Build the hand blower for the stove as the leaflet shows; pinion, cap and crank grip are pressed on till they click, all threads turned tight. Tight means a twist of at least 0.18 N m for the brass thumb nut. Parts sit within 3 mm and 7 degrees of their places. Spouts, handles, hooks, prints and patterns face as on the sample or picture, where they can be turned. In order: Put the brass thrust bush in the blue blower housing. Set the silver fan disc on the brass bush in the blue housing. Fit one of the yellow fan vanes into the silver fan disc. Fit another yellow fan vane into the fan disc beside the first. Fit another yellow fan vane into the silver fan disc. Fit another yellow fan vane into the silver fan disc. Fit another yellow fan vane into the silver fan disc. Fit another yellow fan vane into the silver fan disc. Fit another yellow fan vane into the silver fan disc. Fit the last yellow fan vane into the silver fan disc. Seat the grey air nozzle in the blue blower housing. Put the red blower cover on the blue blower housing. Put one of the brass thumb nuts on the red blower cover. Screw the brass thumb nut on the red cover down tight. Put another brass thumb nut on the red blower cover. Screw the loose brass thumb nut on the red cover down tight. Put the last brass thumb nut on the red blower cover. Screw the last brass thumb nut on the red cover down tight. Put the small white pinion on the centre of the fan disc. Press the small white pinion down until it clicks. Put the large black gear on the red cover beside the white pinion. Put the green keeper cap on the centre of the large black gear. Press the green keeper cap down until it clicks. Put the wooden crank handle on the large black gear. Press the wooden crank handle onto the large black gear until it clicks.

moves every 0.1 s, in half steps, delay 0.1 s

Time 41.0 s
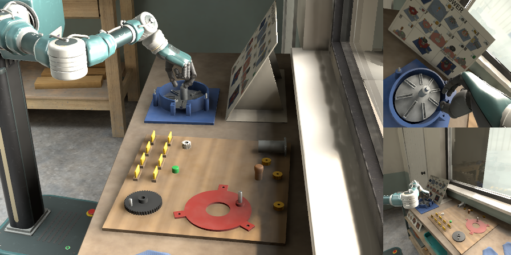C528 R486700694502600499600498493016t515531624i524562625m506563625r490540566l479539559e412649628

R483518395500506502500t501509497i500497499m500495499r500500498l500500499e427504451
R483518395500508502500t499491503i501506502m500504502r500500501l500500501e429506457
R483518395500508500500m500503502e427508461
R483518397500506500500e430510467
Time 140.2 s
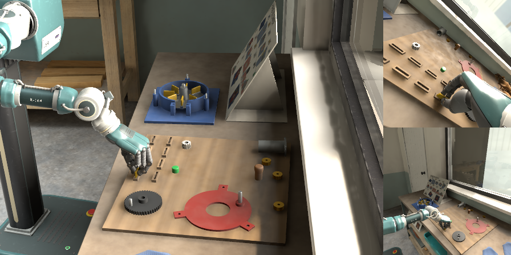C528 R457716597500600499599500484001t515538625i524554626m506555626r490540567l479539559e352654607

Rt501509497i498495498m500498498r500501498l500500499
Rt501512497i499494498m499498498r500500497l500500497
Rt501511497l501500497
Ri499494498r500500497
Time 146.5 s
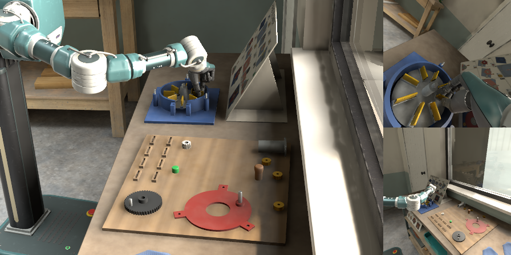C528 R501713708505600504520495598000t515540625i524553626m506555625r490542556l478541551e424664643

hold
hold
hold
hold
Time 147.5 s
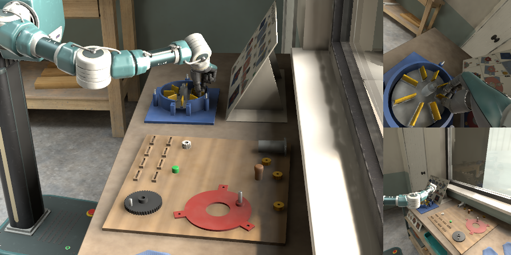C528 R501713708500600501521499598000t515539624i524553626m506555625r490543556l478541551e427662646

Rt500499500i500502500m500502500
Rt500498500i500503500m500503500
Rt500498500i500503500m500503500
Rt500494500i500507500m500506500r500500503l500500502
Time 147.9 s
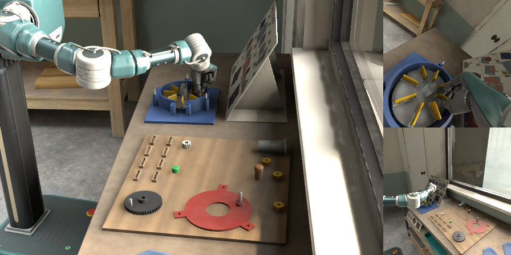C528 R501713708500600501521499598004t515537625i524555626m506557626r490543556l478541551e427662646

Rm500504500r500499504l500499503
Rr500498507l500498506
Rm500502500
R500498504r500500503l500500503
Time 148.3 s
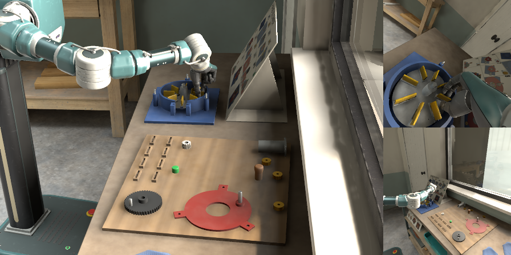C528 R501713708500600501521499598015t515532625i524562626m506561625r490541560l478540554e427662646

Ri499500500r500500502l501500502
Rr500500502
Rm500502501
R500494502r500500502l500500501
R498486502m500503501r500499501l500500501
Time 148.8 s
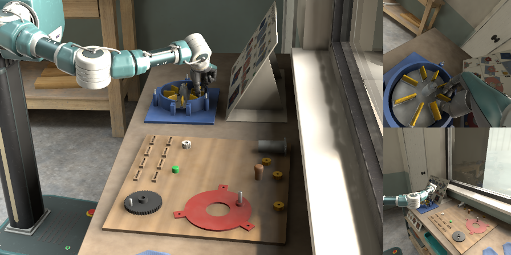C528 R501713708500600501520499598016t515531625i523562626m506562625r490541565l479539558e427662646

R498474502
R498460502
R498448502500500502500m500499500
R498444502e506468502
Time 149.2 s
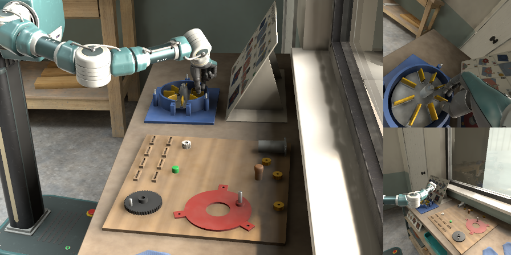C528 R501709708500600501521499598017t515531625i523562626m506564626r490540566l479539559e427660646

R498452504
R498466502
R498482502
R500490502
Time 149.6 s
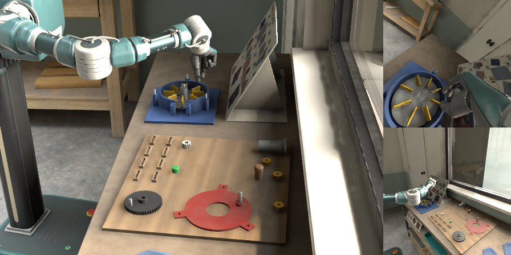C528 R501699708499600501521499598016t515531625i523562626m506563626r490540566l479539559e427655646

hold
hold
hold
R498500502 B501497504
B504490514
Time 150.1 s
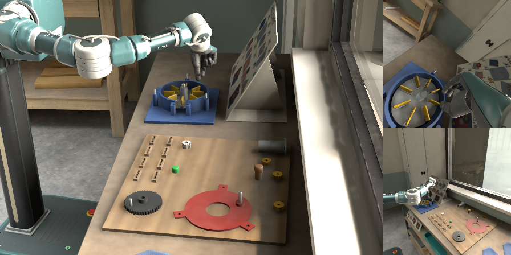C528 R501698708499600501521499598016t515531625i523562626m506563626r490540566l479539559e427654646

B508479530
B513468545
B518459558
B522452568
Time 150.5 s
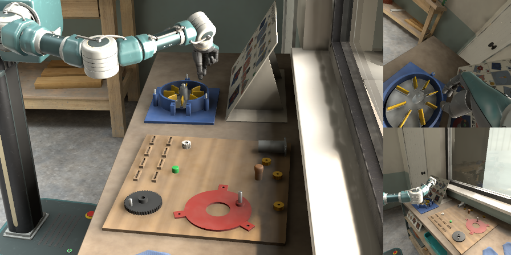C528 R503698712499600501513499599016t515531625i523562626m506563626r490540566l479539559e434655644

B524448574
B524447577
B523449574
B521453569
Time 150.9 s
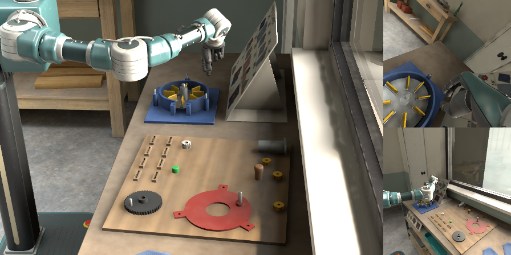C528 R509698719499600501493499600016t515531625i523562626m506563626r490540566l479539559e456655640

B518459560
B514467549
B510477534
B505488517
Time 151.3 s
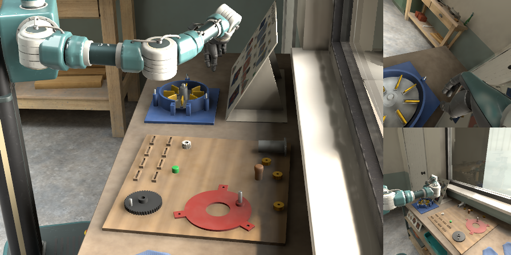C528 R513698729499600501475499597016t515531625i523562626m506563626r490540566l479539559e474654641

hold
hold
hold
hold
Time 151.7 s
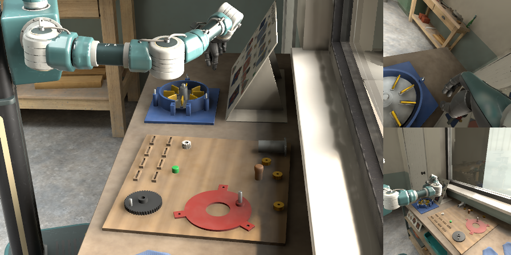C528 R513698730499600500473499596016t515531625i523562626m506563626r490540566l479539559e477654641

hold
hold
hold
R498498500m500499500
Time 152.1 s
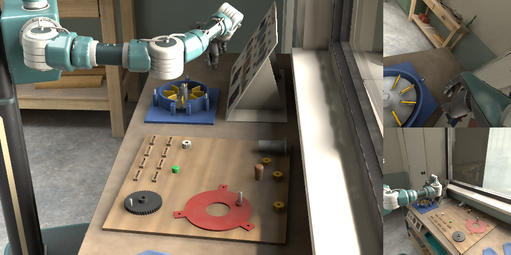C528 R513698730499600501473499596016t515531625i523562626m506563626r490540566l479539559e477655641

R500496496500506500500t500494500i500505500m500505500
R503492488500514500500t500489500i500511500m500511500
R506484474498526500500t500484500i500516500m500515500
R511478463498536500500m500512500
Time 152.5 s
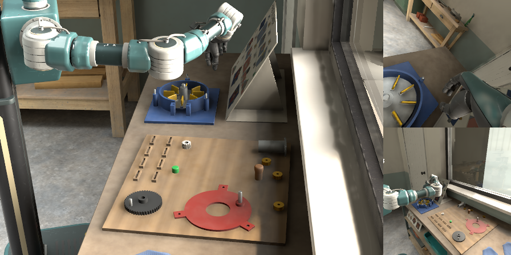C528 R514697729499600501477499597026t515526625i523567626m506568626r490540566l479539559e477654639

R515472451498546500500
R520468443498554500500
R522464439498560500500
R520464439498562500500e478458436
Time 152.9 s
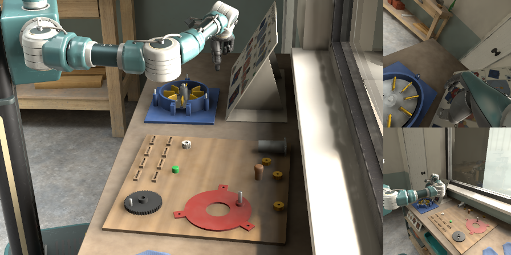C528 R517692719499600500508500600050t514515625i523579626m506580626r490540566l479539559e475650627

R520464439498562502500e478456444
R520462439500562502500e476458448
R520464437498562500500
R520466437498562500500
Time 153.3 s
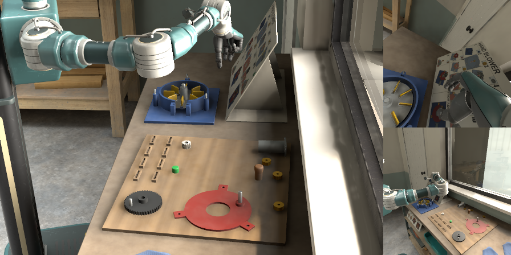C528 R522685706499600500549501587050t515514625i523579626m506580626r490540566l479539559e470641614

R522464439498562500500
R522464439498562502500
R522462437498562502500
R520464439498562500500
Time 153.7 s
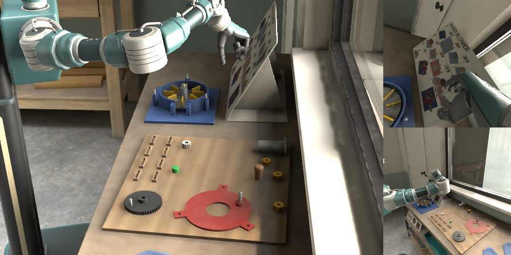C528 R527678693499600500582501558050t515514625i523579626m506580626r490540566l479539559e466635608

R520464437498562500500e488468493
R520464439498562500500
R522464437498562500500
R520470439498562500500
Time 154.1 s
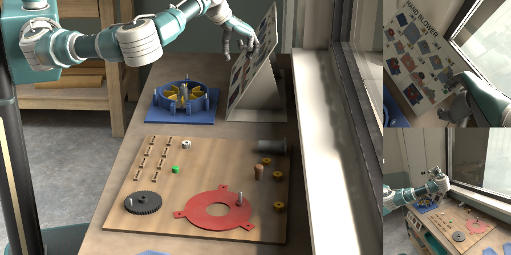C528 R532670680498600500599502517050t515514625i523579626m506580626r490540566l479539559e463629605

R522478439498562500500
R520490439498560502500
R520504437498560502500e505492512
R520516437498562500500e507496515
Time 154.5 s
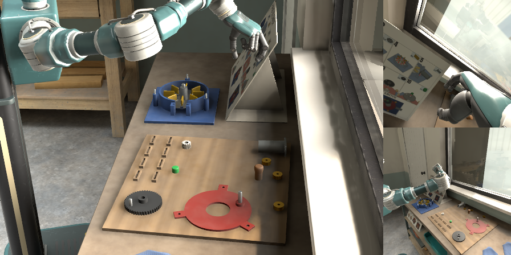C528 R536666667498600501596502474050t515514625i523579626m506580626r490540566l479539559e463626607

R522524437498562500500
R522532439498562500500
R520536437498562500500
R520540439498560500500
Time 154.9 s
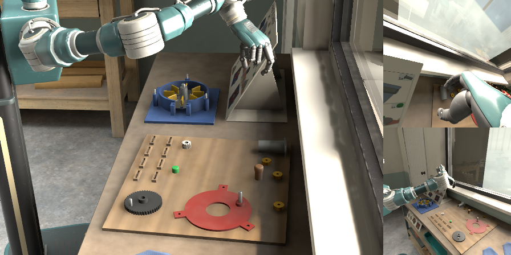C528 R541670654498600501576502435050t515514625i523579626m506580626r490540566l479539559e465627609

R520548439498560500500
R520556441498558500500e520526527
R518568443498556500500e522534530
R518578445498554500500e522540534
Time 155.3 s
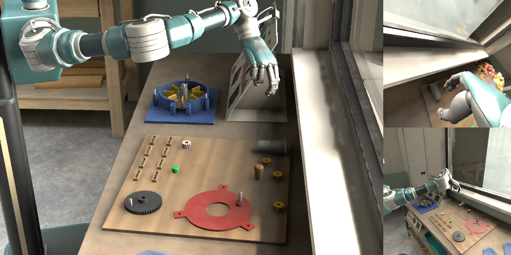C528 R546680641499600501542501409050t515514625i523579626m506580626r490540566l479539559e468632614

R516588447498552500500
R515588451500548500500
R511578461500540500500
R508562470500530498500
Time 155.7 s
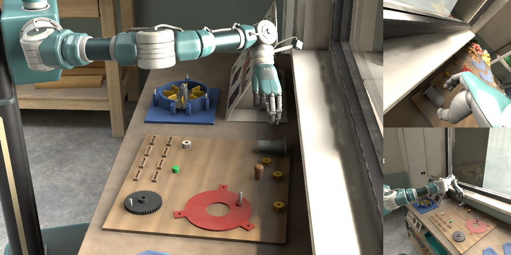C528 R550698629499600501506501400050t515514625i523579626m506580626r490540566l479539559e472641620

R503540484498518498500
R501524492498508500500
R498510498500504500500
hold
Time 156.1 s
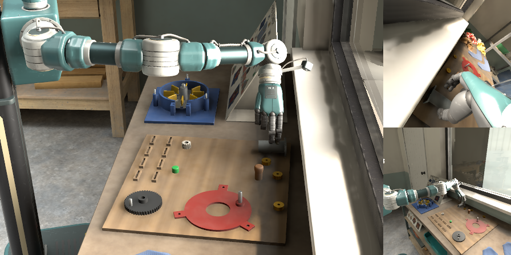C528 R551707625499600501491501400050t515514625i523579626m506580626r490540566l479539559e474648626

hold
R498498502
hold
hold
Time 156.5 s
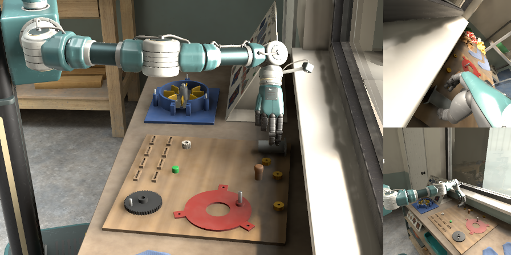C528 R552708625499600501490501401050t515514625i523579626m506580626r490540566l479539559e474648626

hold
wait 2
R494496502
hold
hold
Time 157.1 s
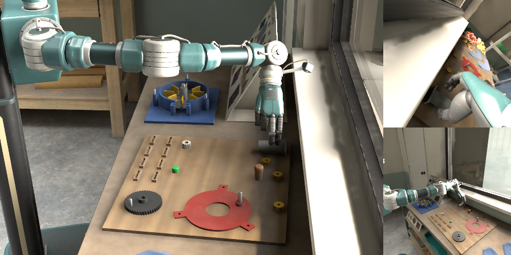C528 R551708625499600501490501400050t515514625i523579626m506580626r490540566l479539559e474648626

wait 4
R496506502498500498500
R496516504496500498500
R496530502496500498500
R498536504t500504500i500497500m500496500
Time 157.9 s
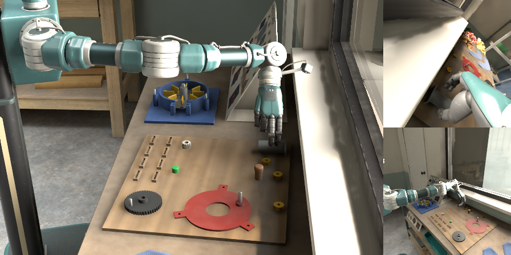C528 R551709625500600500490500400050t515514625i523579626m506580626r490540566l479539559e474649625

R498530502498500500500t500506500i500495500m500494500
R496518502i500494500m500494500
R496506500t500505500i500494500m500494500
Rt500504500i500494500m500494500
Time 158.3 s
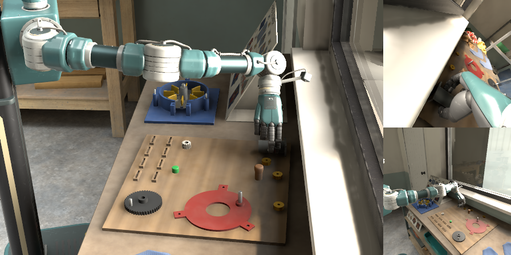C528 R551716625500600499490499400041t515519625i523575626m506574626r490540566l479539559e475652627

Rt500505500i500493500m500494500
Rt500505500i500493500m500494500
Rt500503499i500497499m500498499
Rt501510498i500496499m500496498r500501498l500500499
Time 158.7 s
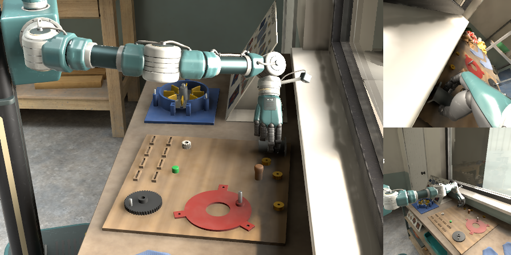C528 R551716625500600499490499400032t515522625i524568626m506568626r490540566l479539559e475652627

Rt502517496i499493498m500493497r500500497l500500497
Rt502519495i499492498m500492497r500500497l501500497
Rt502519495i499490497m499491497r500500497
Rr500500497l501501498
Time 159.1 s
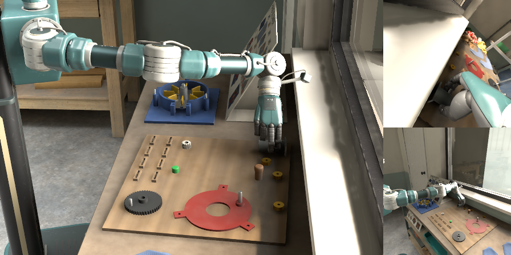C528 R551716625500600499490499400030t515523624i524568626m507568625r490540563l479539557e475652627

Rr500500497l500500498
Rm500491497r500500497l500500498
Rr500500497l500500498
hold
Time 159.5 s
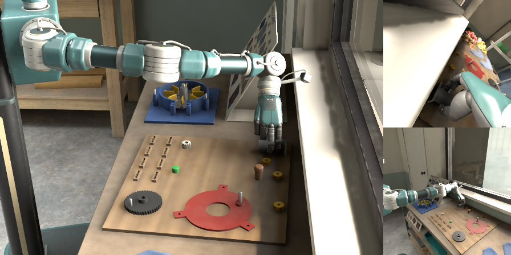C528 R551716625500600499490499400029t515523624i524567625m506568625r490540560l479540554e475652627

Rr500501498l500501498
hold
R496492502
R494486504500498498500r499501499l500501499
R483474511500492498500
